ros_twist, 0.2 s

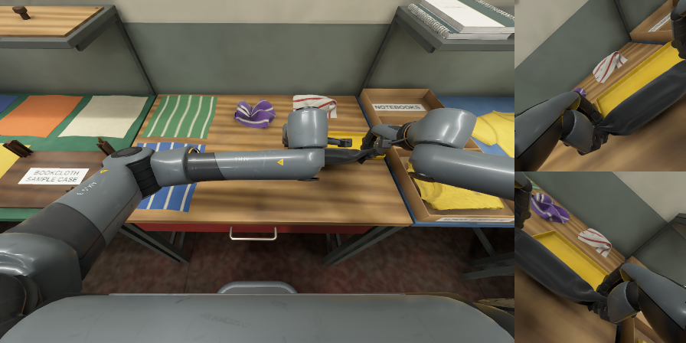R 501 -334 856, 0 1 -100, 100 -1 0, 0, tips 18 42 122, 25 59 124, 6 56 124, -14 43 57. L 506 -114 857, 1 0 -100, -100 2 -1, 1, tips 18 -41 122, 25 -58 124, 6 -57 123, -14 -43 56. Base. Head 0 55. Camera 122 0 1305, 57 0 -82, 0 -100 0

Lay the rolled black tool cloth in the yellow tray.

right_twist: {linear: {x: 0.026, y: -0.093, z: -0.001}, angular: {x: 0.00, y: 0.00, z: -0.04}}
right_gripper: {position: 0.000}
right_thumb: {thumb_x: 0.000, thumb_y: 0.000, thumb_z: 0.000}
right_index: {index_x: 0.000, index_y: 0.000, index_z: 0.000}
right_middle: {middle_x: 0.000, middle_y: 0.000, middle_z: 0.000}
right_ring: {ring_x: 0.000, ring_y: 0.000, ring_z: 0.000}
left_twist: {linear: {x: 0.034, y: -0.088, z: -0.003}, angular: {x: 0.02, y: 0.01, z: -0.04}}
left_gripper: {position: 0.000}
left_thumb: {thumb_x: 0.000, thumb_y: 0.000, thumb_z: 0.000}
left_index: {index_x: 0.000, index_y: 0.000, index_z: 0.000}
left_middle: {middle_x: 0.000, middle_y: 0.000, middle_z: 0.000}
left_ring: {ring_x: 0.000, ring_y: 0.000, ring_z: 0.000}
cmd_vel: {linear: {x: 0.000, y: 0.000}, angular: {z: 0.00}}
head: {pan: 0.00, tilt: 0.00}
